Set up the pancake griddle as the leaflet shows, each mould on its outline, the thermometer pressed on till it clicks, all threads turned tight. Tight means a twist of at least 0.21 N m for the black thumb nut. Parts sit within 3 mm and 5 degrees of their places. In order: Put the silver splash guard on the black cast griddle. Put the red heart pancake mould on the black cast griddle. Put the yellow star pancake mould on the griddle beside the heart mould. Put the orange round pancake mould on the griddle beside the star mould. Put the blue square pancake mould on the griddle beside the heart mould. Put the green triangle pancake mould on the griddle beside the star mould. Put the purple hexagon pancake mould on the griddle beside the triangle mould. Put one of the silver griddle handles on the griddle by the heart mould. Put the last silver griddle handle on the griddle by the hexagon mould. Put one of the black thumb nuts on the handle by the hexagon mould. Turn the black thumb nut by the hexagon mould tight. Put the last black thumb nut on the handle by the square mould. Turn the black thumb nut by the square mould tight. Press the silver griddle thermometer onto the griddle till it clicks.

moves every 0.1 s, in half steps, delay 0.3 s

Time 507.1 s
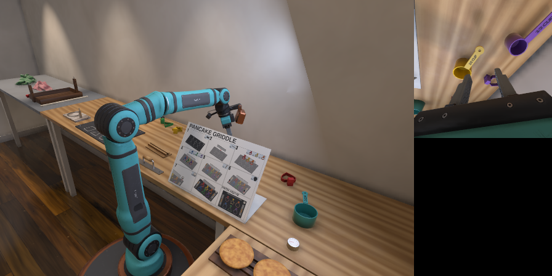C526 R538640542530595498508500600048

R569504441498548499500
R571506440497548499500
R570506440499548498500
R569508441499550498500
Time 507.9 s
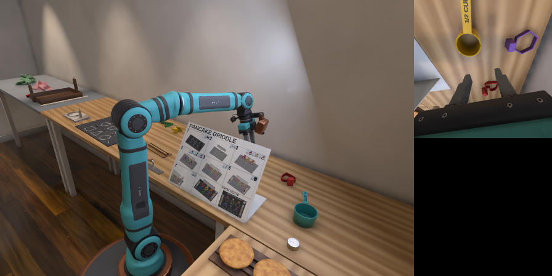C526 R563643522524595482560500580048

R567512442497548500500
R568514444497548500500
R567514444498548499500
R567514445500548500500
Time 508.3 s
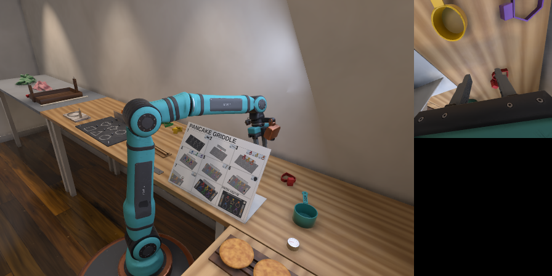C526 R575645513518595476580500560048

R566512443498548499500
R566514445498548499500
R567514444498548499500
R563516446500546500500
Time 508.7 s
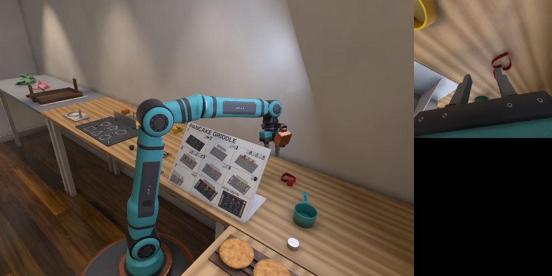C526 R586648503510595472594500535048

R558518449500542500500
R545524456498534500500
R527532469498522498500
R512532480
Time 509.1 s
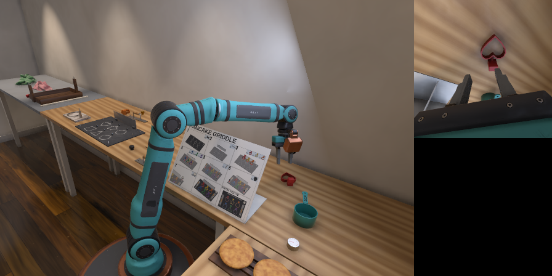C526 R598651494502595470600501507048

hold
hold
R498498498500500500500
hold
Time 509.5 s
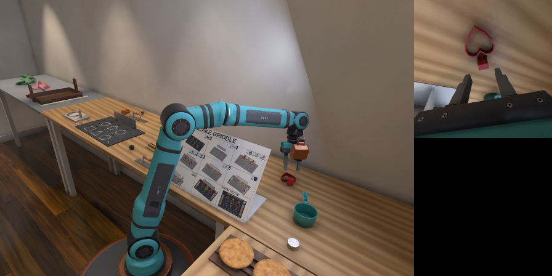C526 R603656489498595469600500494048

hold
hold
hold
R494496502
